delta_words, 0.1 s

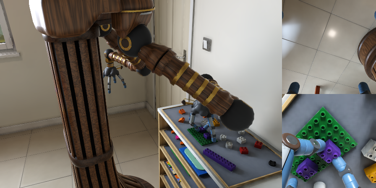R 310 733 1093, 0 100 0, 94 0 33, 25, tips 0 -22 176, 118 0 177, -1 22 176, -116 0 177. L -277 753 1807, 0 100 -1, 99 0 -11, 195, tips 0 110 179, 110 0 179, 0 -110 179, -110 0 179. Base. Camera 767, -2 42 91, 100 4 0

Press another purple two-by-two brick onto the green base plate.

R down 1 tipaway 0 close 1t500499500i500500500m500501500r500500500 L right 0 tipaway 0 B500500500
